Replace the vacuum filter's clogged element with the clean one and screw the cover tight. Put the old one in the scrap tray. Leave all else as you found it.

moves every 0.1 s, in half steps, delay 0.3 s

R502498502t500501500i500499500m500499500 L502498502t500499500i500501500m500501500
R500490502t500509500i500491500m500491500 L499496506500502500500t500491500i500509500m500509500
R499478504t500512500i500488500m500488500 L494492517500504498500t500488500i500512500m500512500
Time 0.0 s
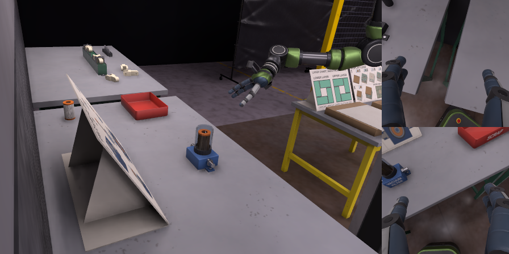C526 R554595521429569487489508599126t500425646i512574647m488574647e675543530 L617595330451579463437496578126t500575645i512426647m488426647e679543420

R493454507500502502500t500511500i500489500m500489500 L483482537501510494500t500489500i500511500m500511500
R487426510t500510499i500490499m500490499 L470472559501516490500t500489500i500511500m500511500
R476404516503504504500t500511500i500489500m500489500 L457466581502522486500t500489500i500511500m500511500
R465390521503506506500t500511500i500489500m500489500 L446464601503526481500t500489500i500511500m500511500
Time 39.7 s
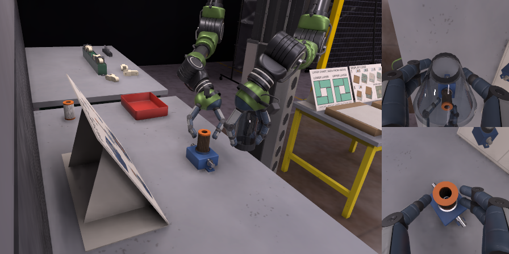C526 R520605460494571430400500508043t500469645i512530646m488530646e526542581 L542587420500600500409500459048t500534644i512469646m488469646e601538502

Rt500505500i500495500m500495500
Rt500499500i500501500
Rt500505498i500496499m500497499
Rt500516495i500488497m500490497
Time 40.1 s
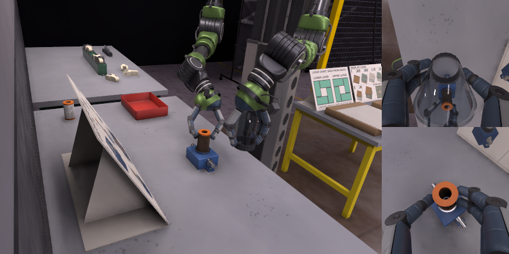C526 R519606460494571430400500508036t500473646i512527647m488526646e526542581 L542587420500600500409500459048t500534644i512469646m488469646e601538502

Rt500526490i500481494m500482494
Rt500527489i500479493m500480493
R500492502t500526489i500478493m500479493
R500484502i500477492
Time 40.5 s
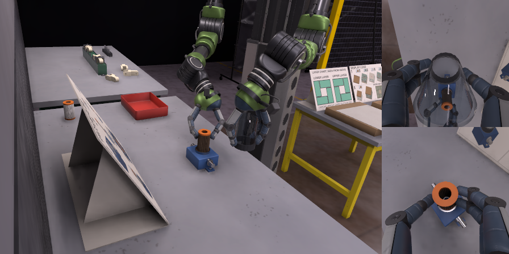C526 R519606460494571430400500508032t500476645i512526646m488524646e526542581 L542587420500600500409500459048t500534644i512469646m488469646e601538502

R500470502
R497456507
R489448520500502500500
R477448538500506500500
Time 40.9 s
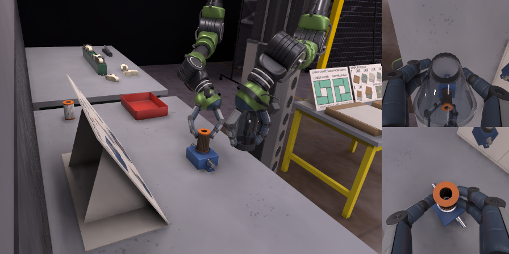C526 R519604460494571430400500508031t500477644i512526646m488524646e526542582 L542587420500600500409500459048t500534644i512469646m488469646e601538502

R459458563500510500500
R444470585502516500500
R430482603502518500500
R424490612500520500500
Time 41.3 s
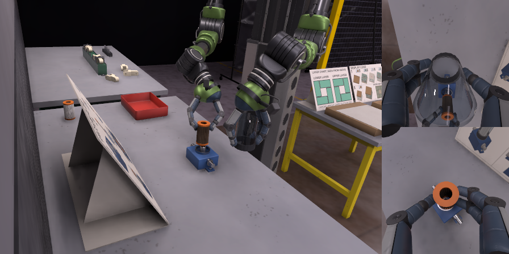C526 R516596464493571430401500511031t500477644i512526646m488524646e527543588 L542587420500600500409500459048t500534644i512469646m488469646e601538502

R420494617500522500500
R419496619500522500500
R419498619502524500500
R419500619502524502500
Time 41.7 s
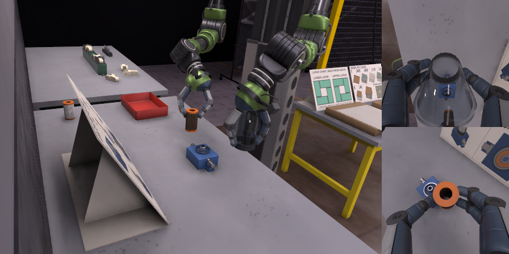C526 R506594479487572432402500519031t500477644i512526646m488524646e532543601 L542587420500600500409500459048t500534644i512469646m488469646e601538502

R421502619502524502500
R419502621502522502500
R419502621502522500500
R419504619502522500500
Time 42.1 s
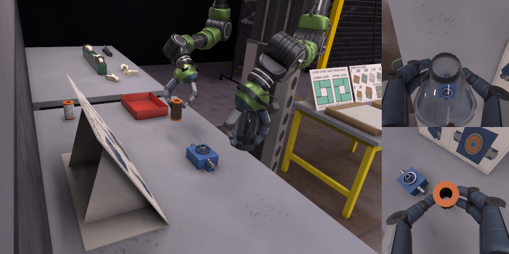C526 R493594498479572434405501531031t500477644i512526646m488524646e540542610 L542587420500600500409500459048t500534644i512469646m488469646e601538502

R419506619502524500500
R419506619502524502500
R417506620502524502500
R419508619502522502500
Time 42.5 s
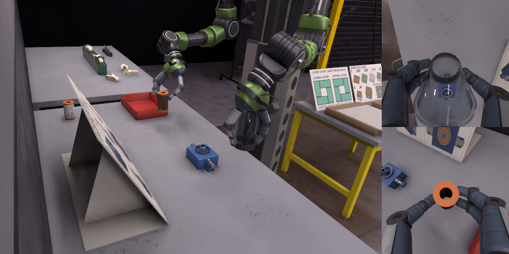C526 R480594517472573438409501542031t500477644i512526646m488524646e548541611 L542587420500600500409500459048t500534644i512469646m488469646e601538502

R419510621502522500500
R419510619502522500500
R425510608502522500500
R435508595502518500500
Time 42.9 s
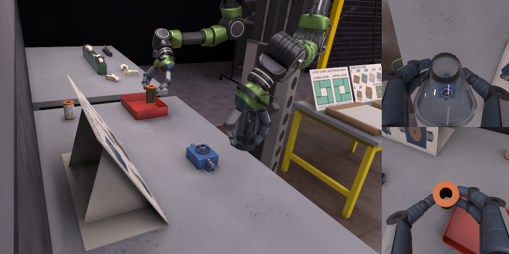C526 R467595536464573442415500553031t500477644i512526646m488524646e552541605 L542587420500600500409500459048t500534644i512469646m488469646e601538502

R452506570502514500500 Lt500472492m500523493
R469504547
R482502527502506502500
hold
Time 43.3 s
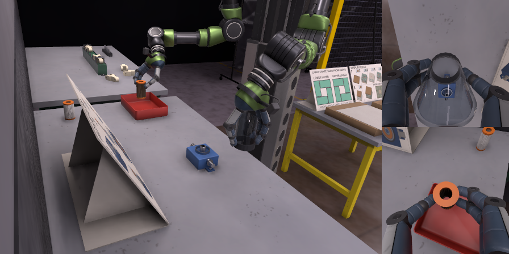C526 R455597552458573446421501562031t500477644i512526646m488524646e549542600 L542587420500600500409500459047t500534644i512469646m488469646e601538502

hold
hold
Rt500525490m500478492
hold
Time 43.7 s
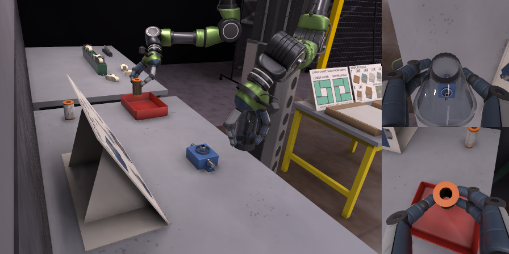C526 R452597557456573448423500564031t500477644i512526646m488524646e548542599 L542587420500600500409500459047t500534645i512469646m488469646e601538502

hold
R499506508
R496516515
R493534523
R492554525
R493568521
